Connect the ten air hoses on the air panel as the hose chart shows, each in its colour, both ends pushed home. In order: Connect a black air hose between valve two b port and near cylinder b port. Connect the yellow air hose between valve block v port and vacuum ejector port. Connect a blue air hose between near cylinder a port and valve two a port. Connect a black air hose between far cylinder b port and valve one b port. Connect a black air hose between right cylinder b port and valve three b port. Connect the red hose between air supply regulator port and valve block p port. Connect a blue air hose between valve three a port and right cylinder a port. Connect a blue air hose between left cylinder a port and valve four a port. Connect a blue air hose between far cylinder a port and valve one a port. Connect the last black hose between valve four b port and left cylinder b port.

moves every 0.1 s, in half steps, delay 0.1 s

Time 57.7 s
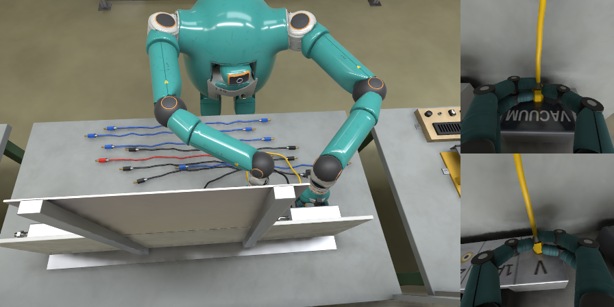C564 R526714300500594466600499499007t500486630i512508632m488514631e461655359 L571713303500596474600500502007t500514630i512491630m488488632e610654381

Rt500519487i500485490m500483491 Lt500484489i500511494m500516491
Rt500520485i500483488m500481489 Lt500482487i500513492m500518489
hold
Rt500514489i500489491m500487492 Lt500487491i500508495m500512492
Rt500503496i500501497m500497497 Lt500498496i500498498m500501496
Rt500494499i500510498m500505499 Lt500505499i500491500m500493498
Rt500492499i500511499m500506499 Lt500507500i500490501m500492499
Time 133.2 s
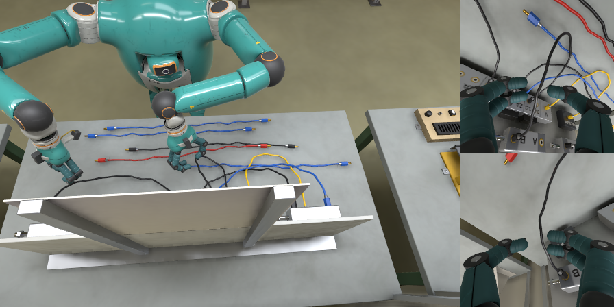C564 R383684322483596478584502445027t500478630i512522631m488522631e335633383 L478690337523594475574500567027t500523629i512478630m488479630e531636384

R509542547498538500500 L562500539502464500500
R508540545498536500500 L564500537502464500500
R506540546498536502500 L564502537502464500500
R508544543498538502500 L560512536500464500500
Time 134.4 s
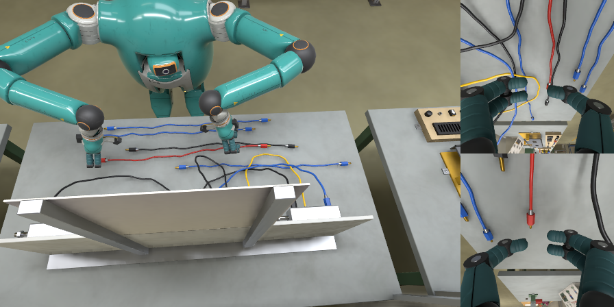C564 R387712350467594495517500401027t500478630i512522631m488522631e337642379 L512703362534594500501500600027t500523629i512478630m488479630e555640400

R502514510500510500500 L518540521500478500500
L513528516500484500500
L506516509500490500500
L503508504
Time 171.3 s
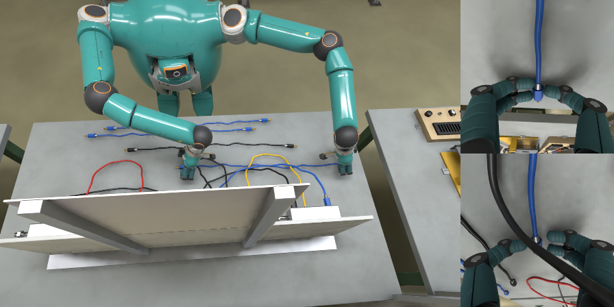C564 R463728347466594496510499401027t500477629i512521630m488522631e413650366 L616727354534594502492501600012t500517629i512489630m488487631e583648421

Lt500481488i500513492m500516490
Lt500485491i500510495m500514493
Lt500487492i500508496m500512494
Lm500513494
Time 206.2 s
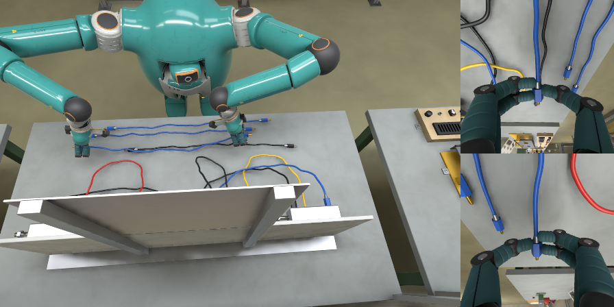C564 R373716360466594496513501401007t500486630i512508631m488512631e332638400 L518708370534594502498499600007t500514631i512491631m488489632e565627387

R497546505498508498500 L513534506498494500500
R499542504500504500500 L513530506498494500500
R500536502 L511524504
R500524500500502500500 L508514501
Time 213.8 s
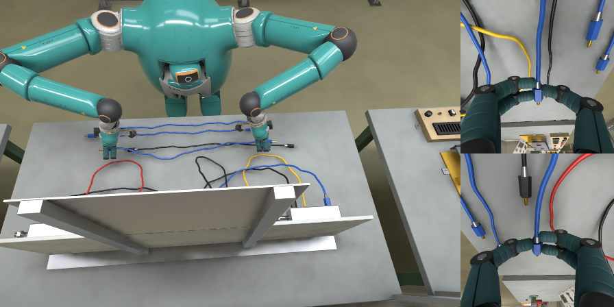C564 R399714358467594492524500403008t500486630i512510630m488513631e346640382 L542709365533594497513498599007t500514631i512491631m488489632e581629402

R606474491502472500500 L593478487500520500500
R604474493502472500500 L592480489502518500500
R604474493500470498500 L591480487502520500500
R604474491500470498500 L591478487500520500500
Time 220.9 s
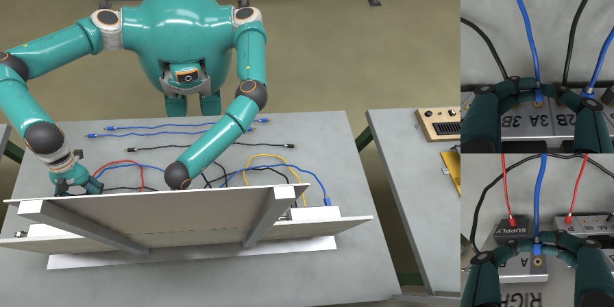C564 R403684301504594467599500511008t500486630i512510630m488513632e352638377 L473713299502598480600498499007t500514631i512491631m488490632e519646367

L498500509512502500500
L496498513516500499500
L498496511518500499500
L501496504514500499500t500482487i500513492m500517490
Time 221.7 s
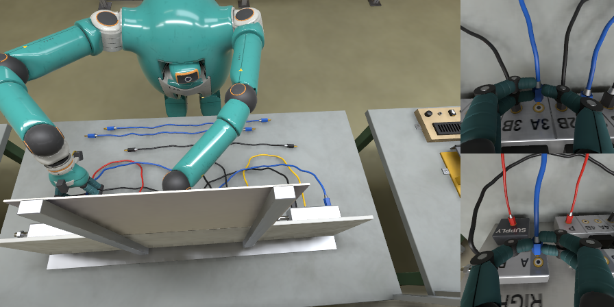C564 R403684300504594467599500511008t500486630i512510630m488513632e352638377 L473712301501600496600499497007t500514631i512491631m488489632e511649367

hold
hold
L499498496500496500500
L499498492
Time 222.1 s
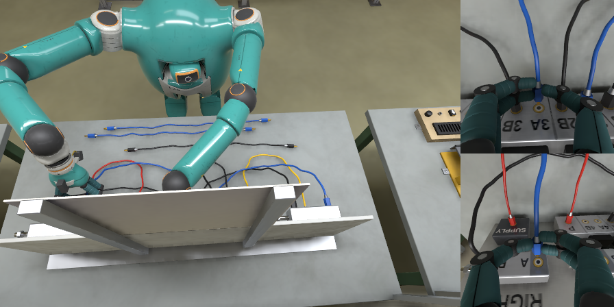C564 R403684300504594467599500511008t500486630i512510630m488513632e352638377 L473712301501600496600498498007t500514631i512491631m488489632e511649367

L501498492500496498500
L502500489500498498500
L500500490
L500502490498500500500
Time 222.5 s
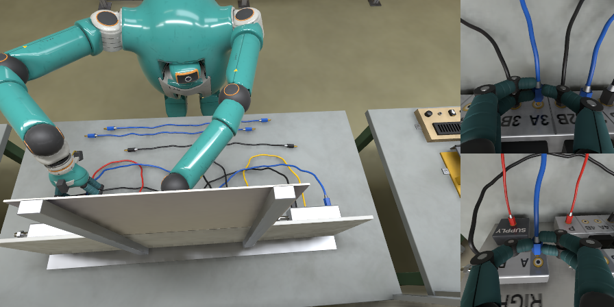C564 R403684301504594467599500511008t500486630i512510630m488513632e352638377 L473711299502600496600498500007t500514631i512491631m488489632e507650367

L500504490496500501500t500483488m500516491
L501504486492500499500t500481487i500513492m500517490
L501504486492500499500t500479485i500514491m500519488
L501504484492500499500t500478484i500515490
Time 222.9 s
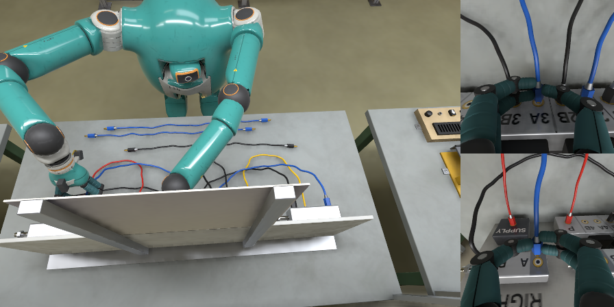C564 R403684301504594467599500511008t500486630i512510630m488513632e352638377 L473712298502600493600498500007t500514631i512491631m488489632e507650367

L501504484m500519487
L501504484496498499500
hold
hold
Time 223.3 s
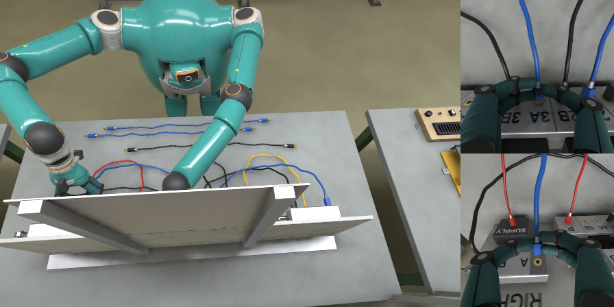C564 R403684301504594467599500511008t500486630i512510630m488513632e352638377 L473712297501599490600498500007t500514631i512491631m488490633e508650367

hold
L501502494
L500502500t500484488i500509493m500513491
Lt500496495i500498498m500501496e504488501
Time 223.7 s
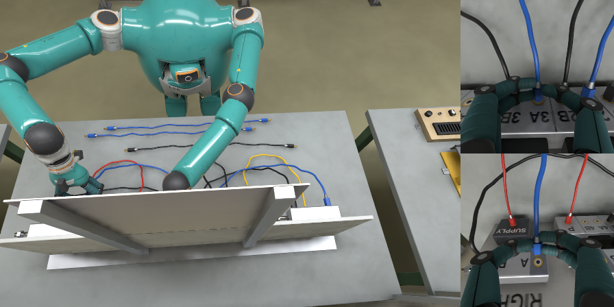C564 R403684301504594467599500511008t500486630i512510630m488513632e352638377 L473712297501599489600499500007t500514631i512491631m488489633e510650367

L500502500500500498500t500505498i500490500m500492498
Lt500507499i500490500m500491498
Lt500508499i500491501m500491499
Lt500507500i500496500m500491500
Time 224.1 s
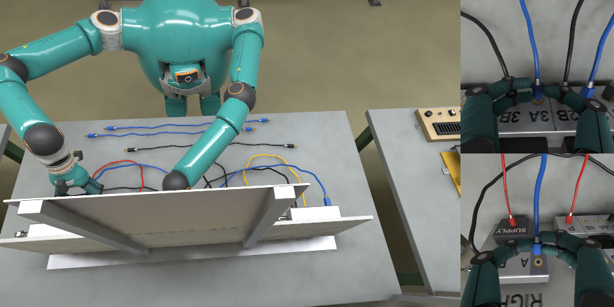C564 R403684301504594467599500511008t500486630i512510630m488513632e352638376 L473712297502599489600498500017t500518629i512482630m488485629e511648367

Li500499500m500493501
hold
Lm500496502
Lt500501501
Lt500500501
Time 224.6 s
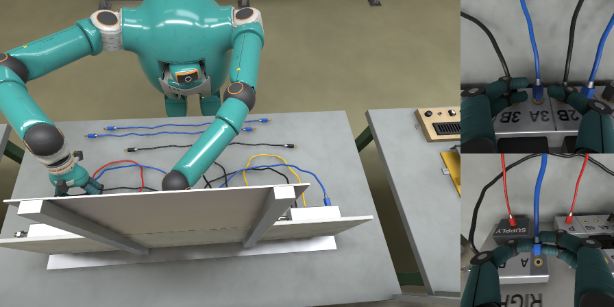C564 R403684301504594467599500511008t500486630i512510630m488513632e352638377 L473711297502599489600498500026t500523629i512480630m488479630e510648367

Lm500498502
Lt500499501
Lm500499502
L498496502t500499501
L499488504500500500500t500499501m500500502
L501482518496494501500
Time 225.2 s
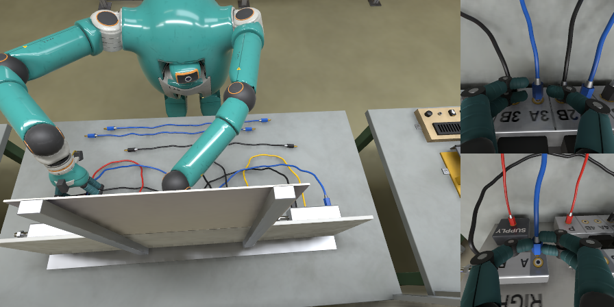C564 R403684301504594467599500511008t500486630i512510630m488513632e352638376 L473711297502599489600498500025t500522630i512480630m488478631e511648367

L504482534494490503500m500502499
L506488533494490503500t500499499
L504496524496492503500
L500500512m500501499
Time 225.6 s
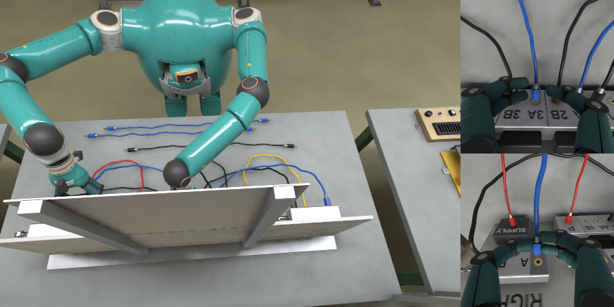C564 R403684301504594467599500511008t500486630i512510630m488513632e352638377 L474708302502599485600499506024t500521630i512480630m488479631e521642367

hold
hold
hold
Lt500496500i500505500m500505500
hold
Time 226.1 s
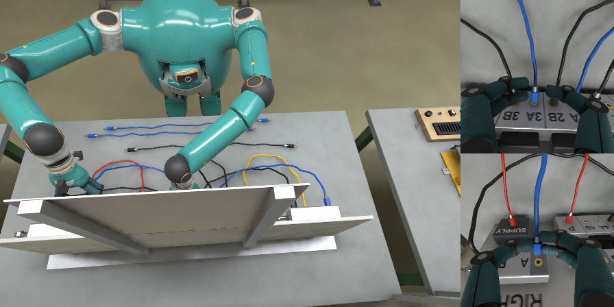C564 R403684301504594467599500511008t500486630i512510630m488513632e352638377 L474708304501599485600500508023t500520629i512480630m488480630e523641367

Lt500496500i500505500m500505500
Lt500497500i500505500m500505500
Lt500497500i500505500m500505500
Lt500497500i500505500m500505500
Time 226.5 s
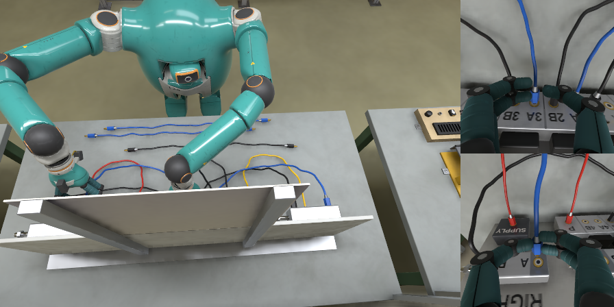C564 R403684300504594467599500511008t500486630i512510630m488513632e352638377 L474708304501599485600500507013t500516629i512486630m488486630e523641367

Lt500497500i500505500m500505500
Lt500496500i500505500m500505500
Lt500496500i500505500m500505500
Lt500496500i500504500m500504500
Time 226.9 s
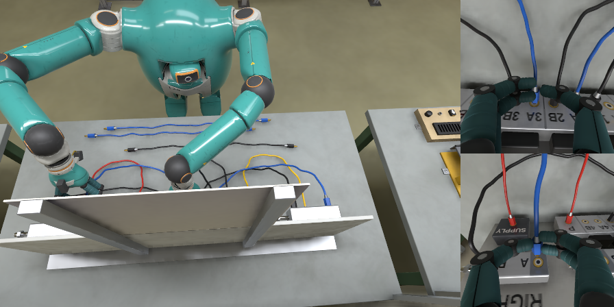C564 R403684300504594467599500511008t500486630i512510630m488513632e352638376 L474708304501599485600500507003t500512630i512492630m488492631e523641367

Lt500496500m500503500
Lt500496500
Lt500496497i500504498m500504498
Lt500491493i500509495m500509495
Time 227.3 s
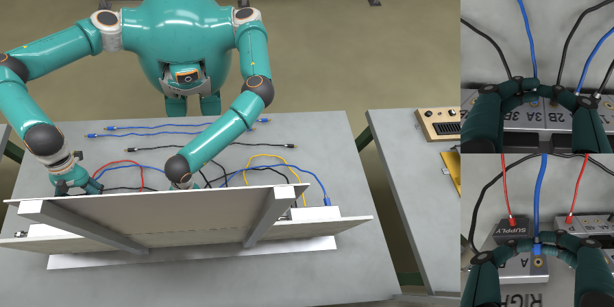C564 R403684300504594467599500511008t500486630i512510630m488513632e352638376 L474708304501599485600500507000t500507630i512495631m488496631e523641367

Lt500485488i500514491m500513491
L500506500t500489492i500509494m500509494
L500514500t500496498i500503498m500503498
L500518500t500501501i500499501m500499501
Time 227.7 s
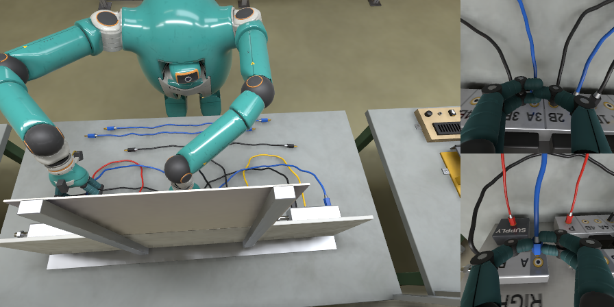C564 R403684301504594467599500511008t500486630i512510630m488513632e352638377 L474708304501599485600500507000t500503626i512500628m488499628e523642367

L502520498t500503502i500497502m500497502
L501516494i500498501m500498501
L502508487
L501502484
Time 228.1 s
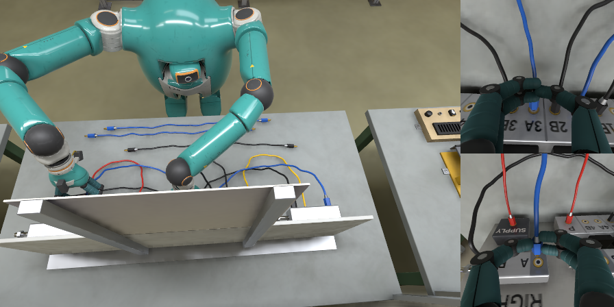C564 R403684301504594467599500511008t500486630i512510630m488513632e352638376 L474712303501599485600500507000t500506628i512497630m488497630e522644367

L501500484
L502500479m500499501
L505502475
L505502475t500497498i500504498m500502500
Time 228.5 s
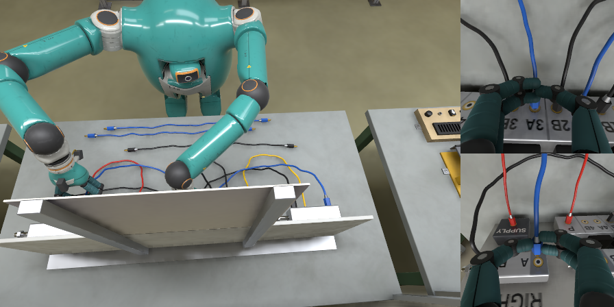C564 R403684301504594467599500511008t500486630i512510630m488513632e352638377 L473712302501599486600500507000t500506628i512497630m488498628e519646367

Lt500490493i500509494m500507497
Lt500485488i500514491m500513493
Lt500485489i500513492
hold
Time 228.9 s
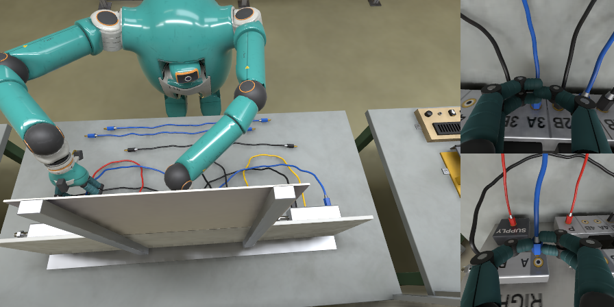C564 R403684301504594467599500511008t500486630i512510630m488513632e352638377 L473712300501599485600500507000t500503626i512500628m488500627e518646367

Lt500488491
Lt500488491
L508502488m500511494
L509502494
L509498502
L506486509
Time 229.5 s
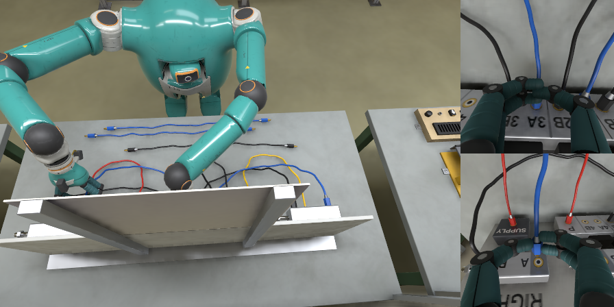C564 R403684301504594467599500511008t500486630i512510630m488513632e352638376 L473712300501599485600500507000t500502626i512501628m488501627e519646367

L500476512t500487491
L498474509i500512492m500511493
L499482504500500500500
Lt500487490e500488502
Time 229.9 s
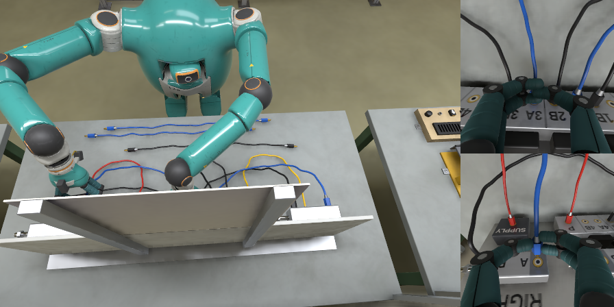C564 R403684301504594467599500511008t500486630i512510630m488513632e352638376 L474708302501599485600500507000t500502626i512501628m488501628e521643367

Lt500502502i500497501m500496502
Lt500504503i500495502m500495503
Lt500503501i500496501m500496502
Lt500500499i500499499m500499500
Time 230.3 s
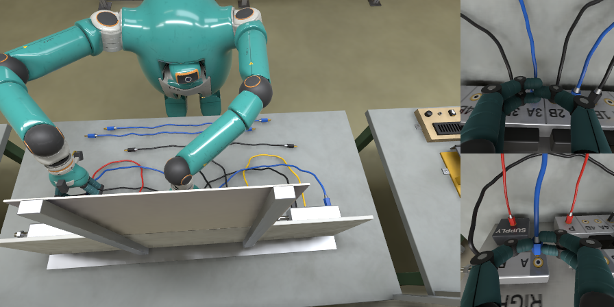C564 R403684300504594467599500511008t500486630i512510630m488513632e352638376 L474707302501599485600500507000t500504628i512498630m488498629e521641367

Lt500503499i500497499m500496500
Lt500511502i500489501m500488501
Lt500517502i500483502m500483502
L500500500i500486501m500486501
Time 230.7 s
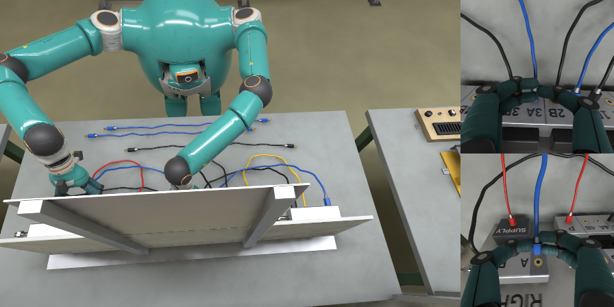C564 R403684300504594467599500511008t500486630i512510630m488513632e352638376 L474707302501599485600500507003t500511629i512491630m488491630e521641367

hold
hold
Li500499500m500499500
hold
Lt500499500i500501500m500501500
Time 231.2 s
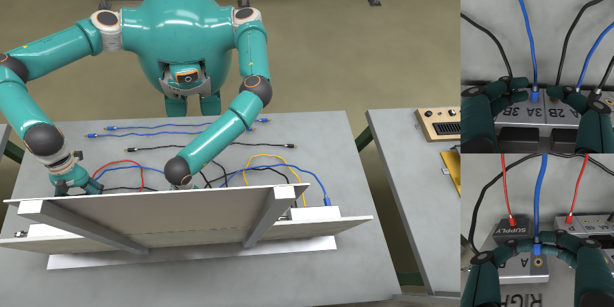C564 R403684300504594467599500511008t500486630i512510630m488513632e352638376 L474707302501599485600500507025t500522629i512480631m488480631e521641367

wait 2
R502492489506500501500
R503488481513498502500
R505492481
R503498483
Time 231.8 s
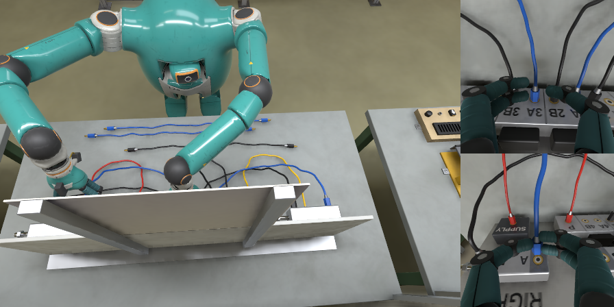C564 R403683299503596471599500511008t500486630i512510630m488513632e356637374 L474707302501599485600500507023t500521629i512481631m488481631e521641367

R501504484
R501508482
R501508484
R500502488
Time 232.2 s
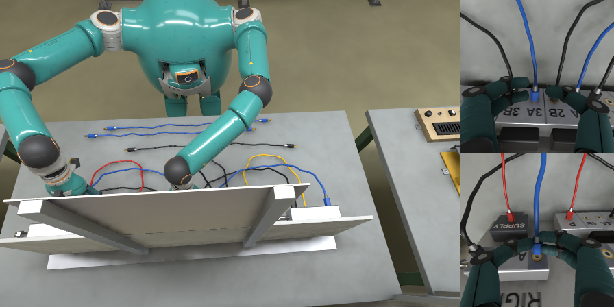C564 R404684295503596472599500512008t500486630i512510630m488513632e359638372 L474707302501599485600500507023t500521629i512481631m488481631e521641367

R501498492
R501496492t500516489i500487492m500485491
Rt500518488i500486491m500484490
Rt500520486i500484490m500482489
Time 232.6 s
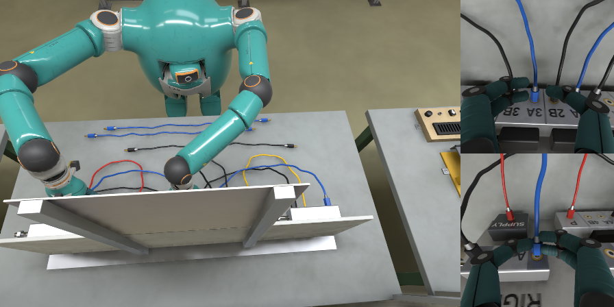C564 R404684294503596473599500512008t500486630i512510630m488513632e360638371 L474707302501599485600500507023t500521629i512481631m488481631e521641367

hold
hold
R500498488
R501498484
R501500484
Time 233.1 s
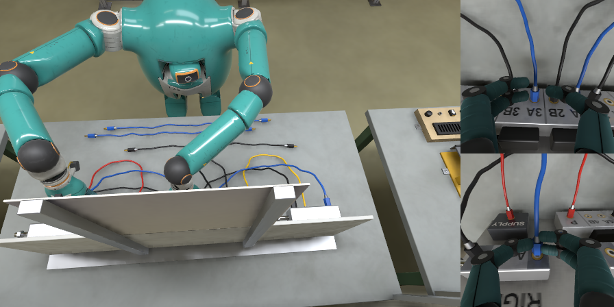C564 R404684293503596472599500512008t500486630i512510630m488513632e361639370 L474707302501599484600500507023t500521629i512481631m488481631e521641367

R500498480
R502498475
R503498473
hold
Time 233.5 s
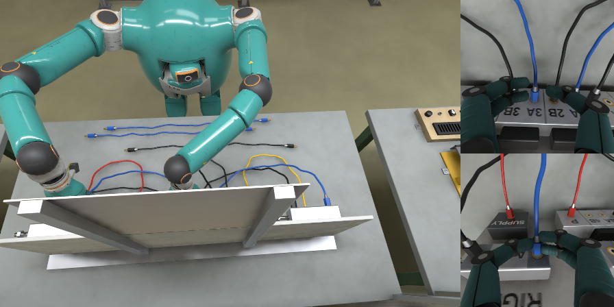C564 R404684292503596473599500512007t500486630i512509630m488513632e362639369 L474707303501599484600500507023t500521629i512481631m488481631e521641367

hold
hold
R502498475
R503496473
R503496471
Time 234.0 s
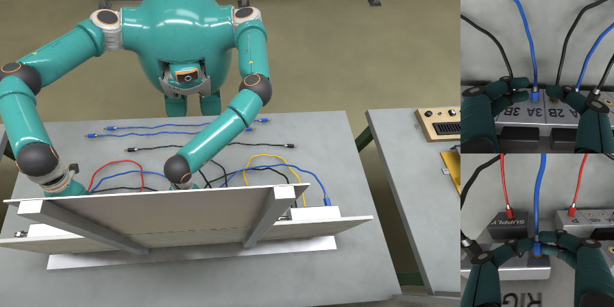C564 R404684292503596473599500512007t500486630i512509630m488513632e363639369 L474706303501599484600500507023t500521629i512481631m488481631e521641367

hold
hold
hold
R501498494e495490505
R501498504
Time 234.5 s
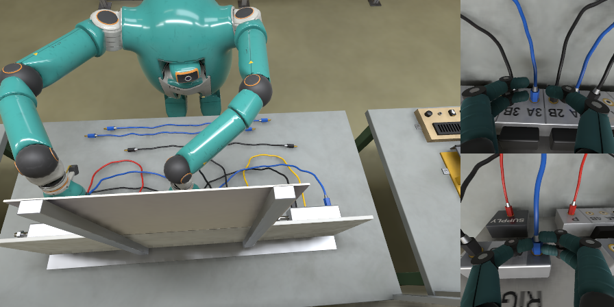C564 R404684290503596473599500512007t500486630i512509630m488513632e364639369 L474707303501599484600500507023t500521629i512481631m488481631e521641367

R501498506
hold
hold
hold
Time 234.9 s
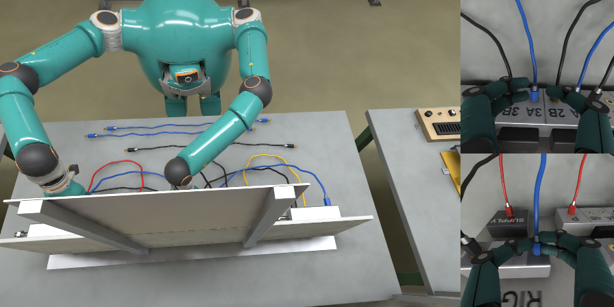C564 R404684291503596472599500511007t500486630i512509630m488513632e362638370 L474707302501599485600500507023t500521629i512481631m488481631e521641367

hold
Rt500518487i500487492m500483489
Rt500509494i500496497m500492494
Rt500497499i500506500m500503498
Rt500493501i500510501m500507499
Rt500492501i500510501m500507499
Rt500494500i500506501
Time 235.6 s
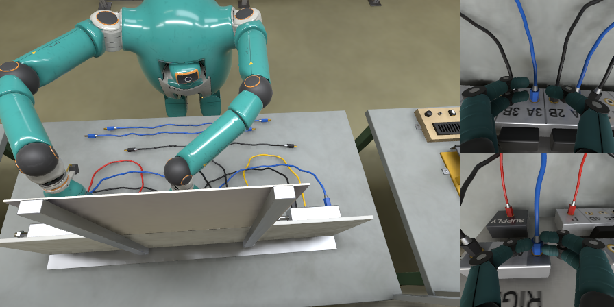C564 R404683291503596472599500512014t500484630i512514630m488515631e362638370 L474707302501599485600500507023t500521629i512481631m488481631e521641367

Rt500498499m500502500
Rt500500499
Rt500501500
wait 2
R498492502t500498500i500502500m500502500 L500492502t500502500i500498500m500498500
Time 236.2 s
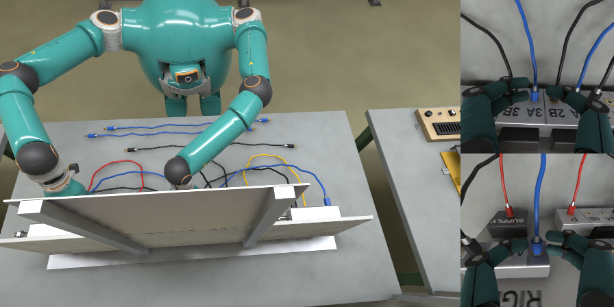C564 R404683291503596472599500512023t500479630i512520631m488520631e362638370 L474707302501599485600500507023t500521629i512481631m488481631e521641367

R499480506 L501480504
R498462513 L499460506i500498500
R495450519500504500500 L500446512500498500500
R488450535500516500500 L504436532500488498500
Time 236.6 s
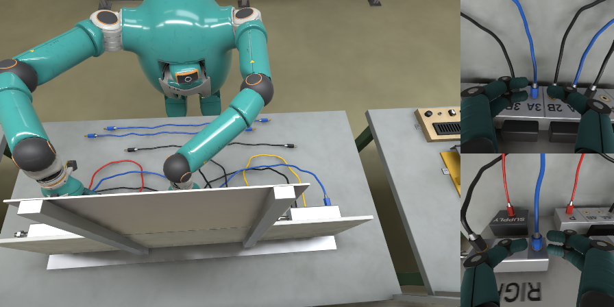C564 R404679293503596472599500512027t500477630i512521631m488521631e361636371 L474703303501599485600500508026t500523629i512479631m488479631e522639368

R481462550500526500500 L508436553497478496500
R476482555500532500500 L511440569497470496500e541438523
R475498551500536500500 L512448577497466496500e539442525
R474514547500536502500 L514452577499464496500e533450524
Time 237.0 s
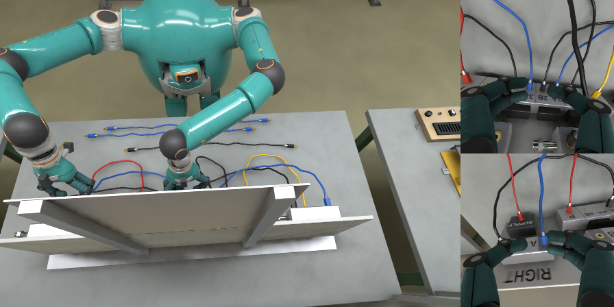C564 R400671302498596471600500494027t500477630i512522631m488522631e355632376 L475689313505598483598499522027t500523629i512479631m488479631e529628371

R474524547500536502500e470496526 L514454577499464496500e525450526
R476532547500536500500 L514456577499464496500e523452526
R478528547500536500500e484494515 L514452577497464496500e520452529
R476536547500536500500e477506520 L517464572497464496500e515460526
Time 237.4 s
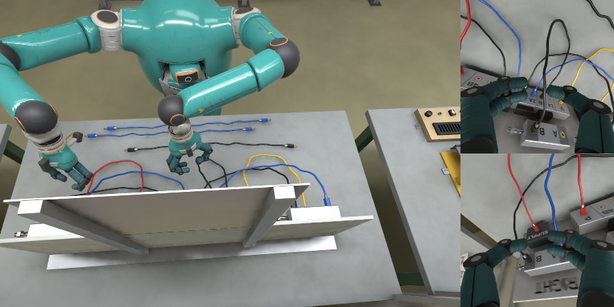C564 R394675312489595472595501467027t500477630i512522631m488522631e348631382 L478679330512598483588497547027t500523629i512479631m488479631e535617377

R478538545500536500500 L524476563499464496500
R475538543500536500500 L530488551499464496500
R478540545500536500500 L537504544497464496500
R478540545500538500500 L547524532497464496500
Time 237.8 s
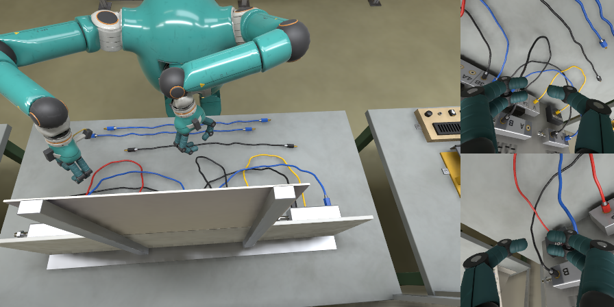C564 R389683323481595475582501443027t500477630i512522631m488522631e343632387 L483673344519597485572496569027t500523629i512479631m488479631e540610382

R478538545500538502500 L553536523497464496500
R477538543500536502500 L559550513499464496500e532508508
R477540543500536500500 L563558511499464496500
R477540543500536500500 L564560515497466496500
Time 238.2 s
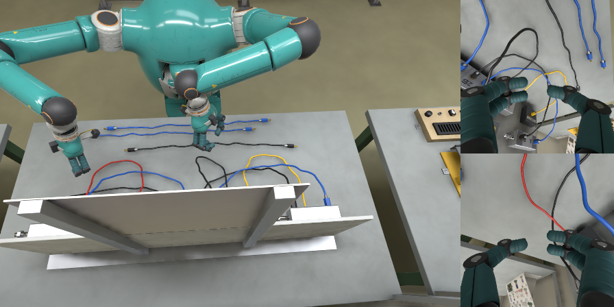C564 R384692333474595481563502422027t500477630i512522631m488522631e340634390 L495680350525596489550496586027t500523629i512479631m488479631e547610385

R477540543500536500500 L565560521497466496500
R477538543498536500500 L564558525497464496500
R477538543498536500500 L562556527497464494500
R477538541500534500500 L561554531497466494500
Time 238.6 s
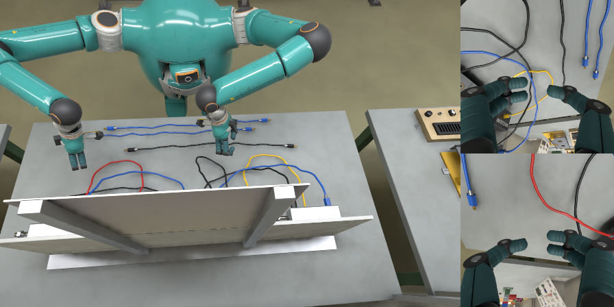C564 R378700343469594487539501408027t500477630i512522631m488522631e336636394 L509694355530595495525497597027t500523629i512479631m488479631e556615386

R479538539500534502500 L557550532497468496500
R484532534500530502500 L548544528498472498500e527512513
R487524527500524500500 L539536521498478498500e521506512
R489516518500516500500 L527522515498484498500e516506509
